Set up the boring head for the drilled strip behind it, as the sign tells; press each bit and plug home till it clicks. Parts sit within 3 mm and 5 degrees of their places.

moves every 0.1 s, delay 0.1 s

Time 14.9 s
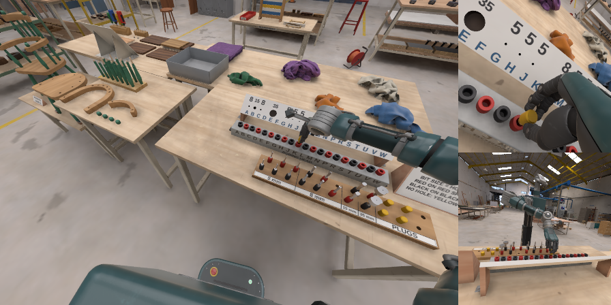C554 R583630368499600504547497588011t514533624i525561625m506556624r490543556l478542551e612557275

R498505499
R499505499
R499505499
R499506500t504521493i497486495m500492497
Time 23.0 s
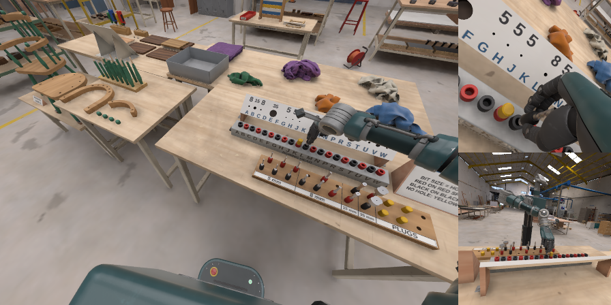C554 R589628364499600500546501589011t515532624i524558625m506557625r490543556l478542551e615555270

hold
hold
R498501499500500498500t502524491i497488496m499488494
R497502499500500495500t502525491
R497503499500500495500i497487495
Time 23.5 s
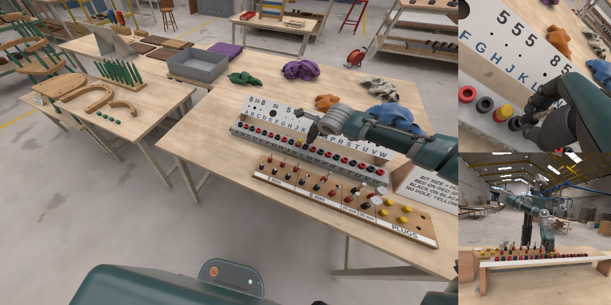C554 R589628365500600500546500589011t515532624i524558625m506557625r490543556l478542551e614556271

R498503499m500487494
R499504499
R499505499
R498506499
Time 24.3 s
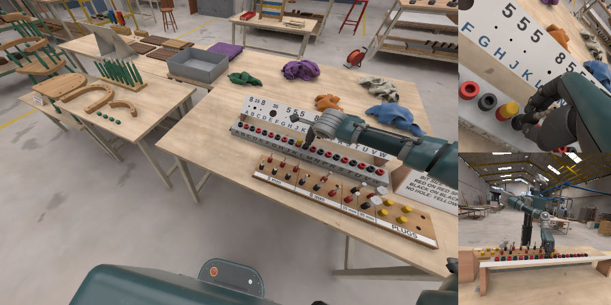C553 R589632365505600500546498589011t515532624i524558625m506557625r490543556l478542551e614557273

R499508498
R499510498
R499511498
R499513498
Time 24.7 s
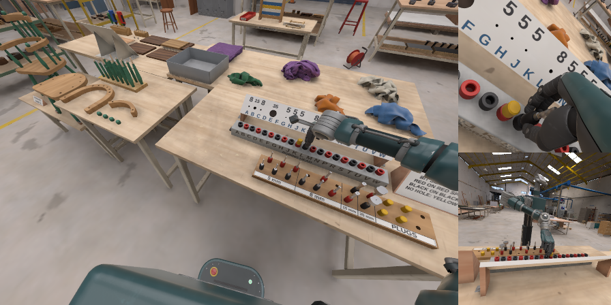C553 R589633365505600501546497589011t515532624i524558625m506557625r490543556l478542551e613558273

R499513499
hold
R499500500500500500500
R499500499499500500500
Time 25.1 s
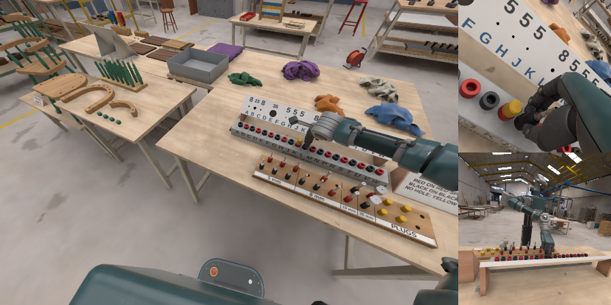C553 R590635366505600501546497589010t515531624i524557625m506556625r490543556l478542551e613559274

hold
hold
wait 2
R499499497t503523491i498489496m499489494
R499497497t501511497i499495499m500495498
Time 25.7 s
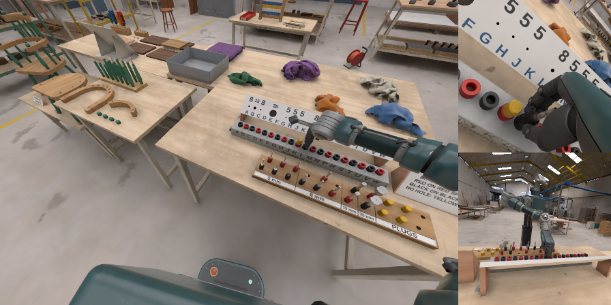C553 R589634365505600500546498589011t515531624i524557625m506556625r490543556l478542551e613559273

R499497498t500499500i499500500m500499500
Ri499500499m500501500
R499496498t500498500i500501499m500501499
R499493498t500498500i500501499m500502499
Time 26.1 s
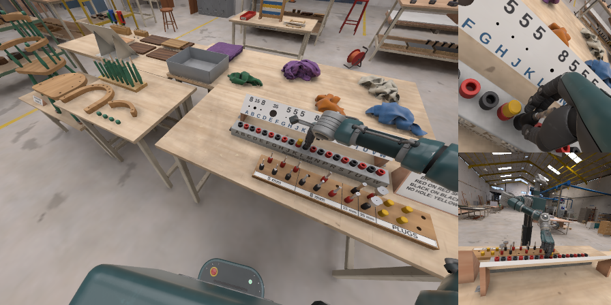C554 R589634364505600500546498589014t515530624i524559626m507558626r490543556l478542551e613558272

R498488499t500496500i500503500m500503500
R498482499t500492500i500510500m500513500r500498504l501498502
R498474498499500500500t500491500i500513500m500513500r500499503l501497503
R497466495t500495500i500509500r500498507l500498505
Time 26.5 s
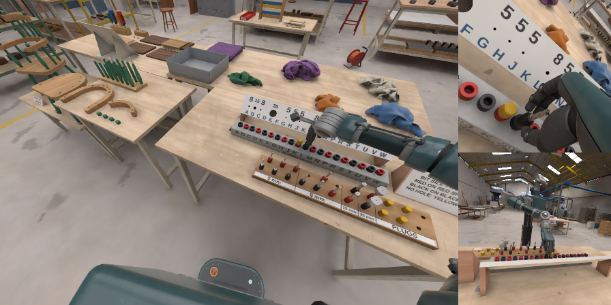C554 R589630364505600500546498589023t515526624i524564625m507563626r490543557l478541551e614557272

R493460489500500501500r500499504l500499504e506483490
R488460481500499501500e507481487
R481477470500499501500r500500502l501500502e508488485
R477498462500499501500r500500502
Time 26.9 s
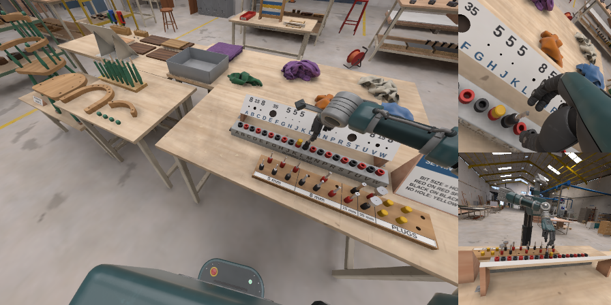C554 R587615360504600500546499589038t515520624i524573625m507573625r490541562l478539557e616550268

R476516461r500500502l501500502
R477524463500500501500r500500502l500500502
R480527470499499502500
R485524477r500499501
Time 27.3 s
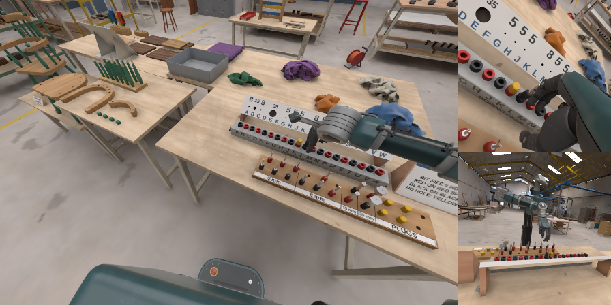C553 R578618346503600500545499589038t515520624i524573625m507573625r490541565l479539559e619552262

R491519486
R495514492500500501500e501502499
R497507497e501500498
hold
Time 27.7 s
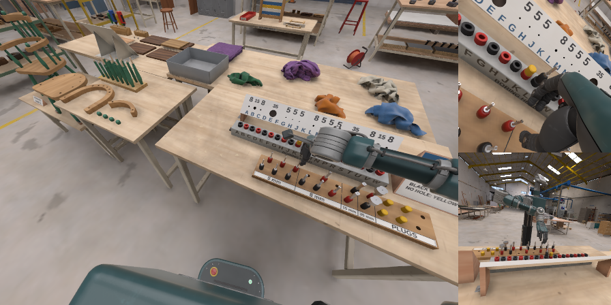C553 R574627339501600499545500590038t515520624i524573625m507573625r490540566l479539560e620556261

hold
hold
R500512500t500505500i500496500m500495500
R500524501
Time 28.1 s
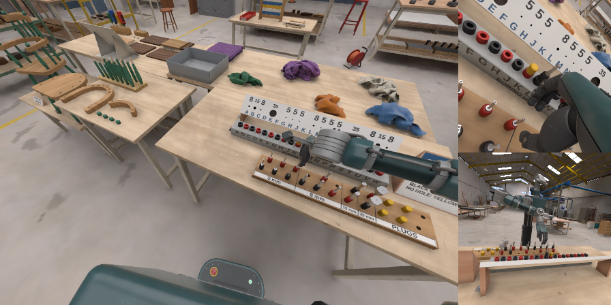C553 R573627339500600499544501590038t515520624i524573625m507573625r490540566l479539560e620555261

R499533500500499500500i500496500m500495500
R499532500t500504500i500496500m500495500
R499528499t500504500i500496500m500495500
R499521500t500504500i500496500m500495500e497509504
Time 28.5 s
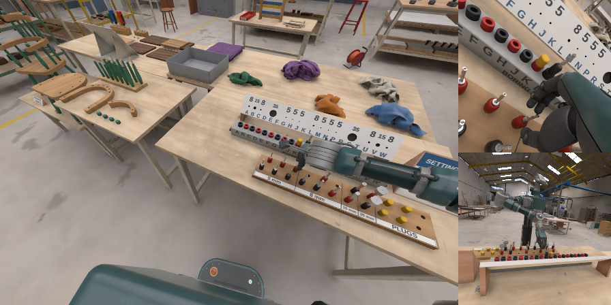C554 R574639339500600499544501590027t515526624i524568625m507567625r490540566l479539560e619561262

R499513500t500504500i500496500m500494500e497505504
R499508499t500504500i500496500m500494500e499501502
Rt500499500i500495500m500494500e499501501
Ri500495500m500499500
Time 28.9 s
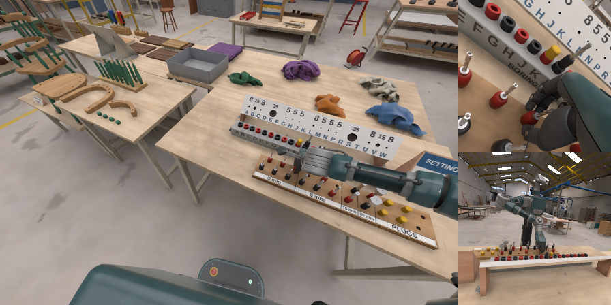C553 R574645339500600499544501590018t515530624i524564625m507561626r490540566l479539560e618564264

Ri500495500
Rt500502500i500499500m500498499
Rt501509498i499497499m499494498r500500499l500500499
Rt501514497i498495498m499492497r500500497l501500497
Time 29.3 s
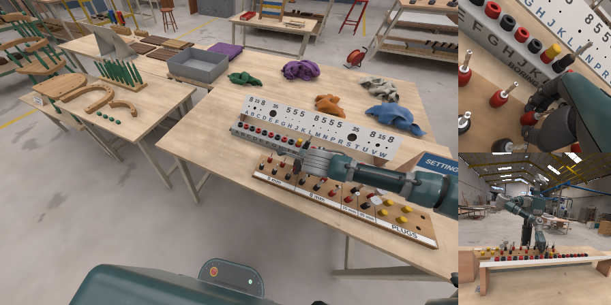C554 R574646339500600500544500590016t515528624i524560626m507559626r490540566l479539560e618564264

Rt501511497i499495498m500495498
Rt501512497i499494498m500495498r500500497l501501497
Rt501514495i499492497m500494497r500500497l501501497
R499496500
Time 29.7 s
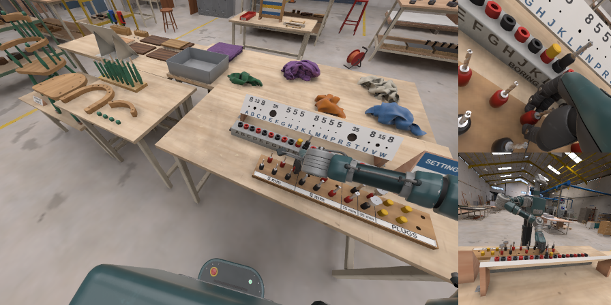C553 R574646339500600499544501590012t515531624i524560625m506556625r490540563l479539556e618564264

R499493500t501516495i498491497m500492497r500500497l500500498
R499488499r500500497l500500498
R499484499i498491497m499492497l500500498
R500480500r500501498l500501498
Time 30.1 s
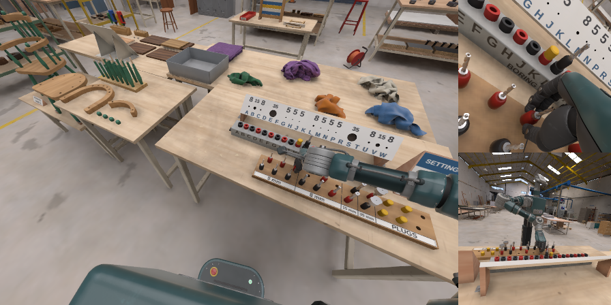C554 R574644339500600499544501590011t515531624i524560625m507556625r490540559l479540554e618563263

R503476501t501517495
R512474502
R521473505500501500500t501519494i499489496m500492496r499501499l500501499
R529478512t501521493i498488496m500491495
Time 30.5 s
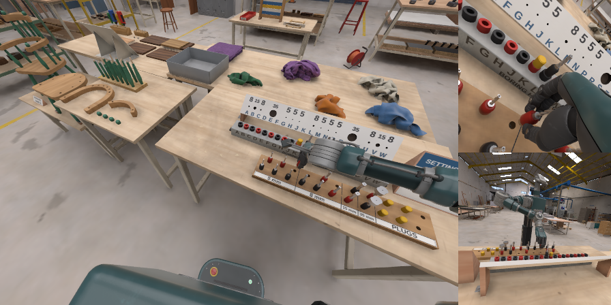C554 R576635340500600500544500590011t515531624i523560625m506555625r491541557l479541552e620559260

R532484521500501500500r499501499e502489497
R530491530500501500500r500502499
R525496534i498489496
R519499532500501499500
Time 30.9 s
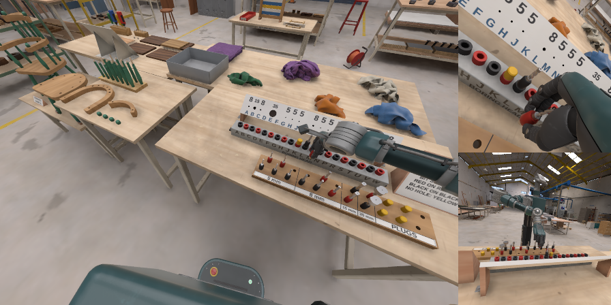C553 R588628348500600499545501589011t515532624i524559625m506555625r490542556l478542551e621555259

R515500527
R509500519501501500500
R505499512501501500500
R502499505
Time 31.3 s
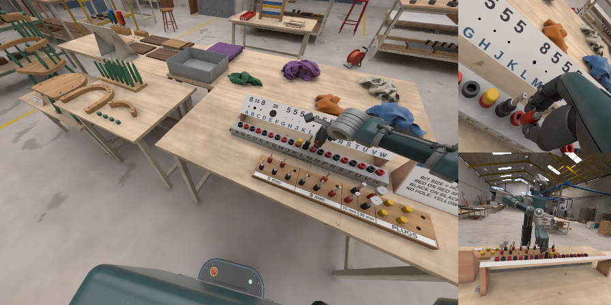C554 R596628359500600499546501589011t515532624i524559625m506555625r490543556l478541551e618556264

hold
hold
hold
R499501498501500499500t502524491i497487495m499488494
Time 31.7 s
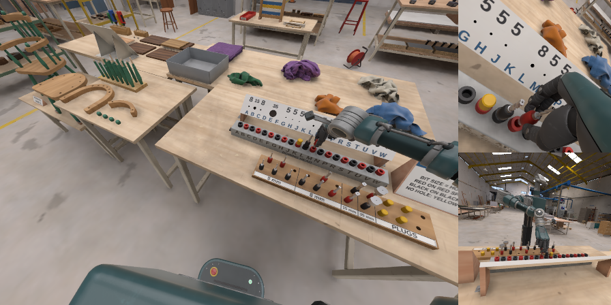C554 R596628361500600500547500589011t515532624i524559625m506555625r490543556l478541551e618556265

R499502498502500498500t502525490
R498504497502500498500t502526490i497486495
R498504498501500498500
R499505499t502525490i498486494
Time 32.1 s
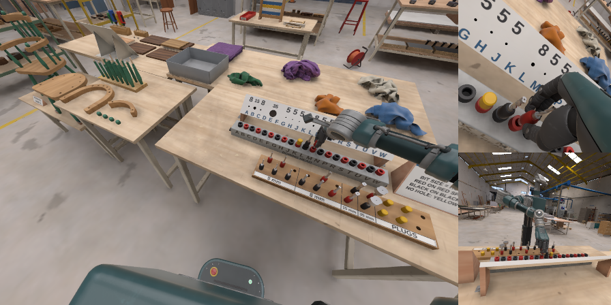C554 R596630361502600502547498588010t515532624i523559626m506555625r490543556l478541551e618557265

R499504500
R499505499
R499505499e498500504
R499506499
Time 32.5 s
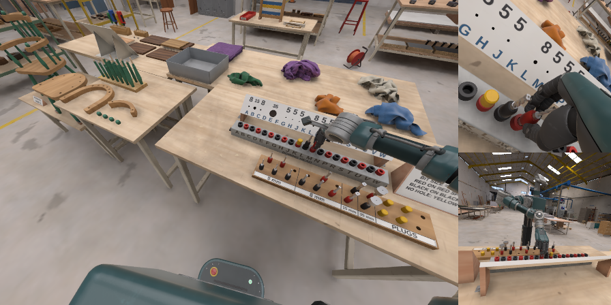C554 R597632361503600502546497589010t515532624i524559625m506555625r490543556l478541551e618558265

R499506499
R499508499
R499508499
R499509498
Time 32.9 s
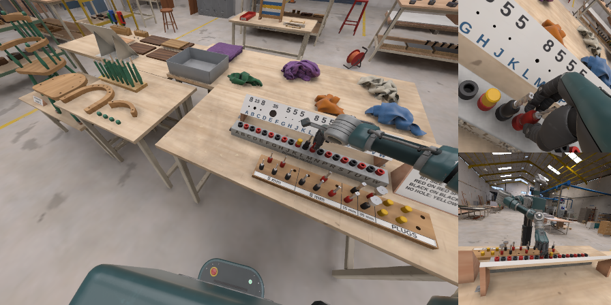C553 R597633361503600502546497589010t514532624i524559625m506555625r490543556l478541551e617558266

R499511498
R499513498
R499514498
R499511498
